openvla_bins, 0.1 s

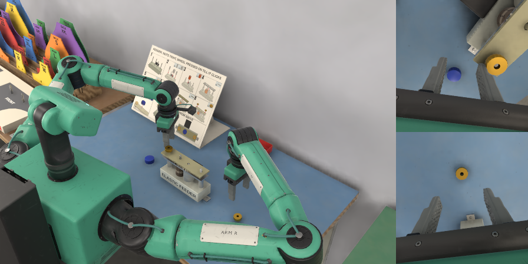R 134 190 1323, 0 80 60, -68 44 -59, 63. L -110 31 1545, 0 80 59, -29 57 -77, 45. Base. Camera 1924, 0 -81 -59

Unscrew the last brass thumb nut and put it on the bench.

128 128 128 128 128 128 146 127 131 123 127 139 136 106 128 128 128
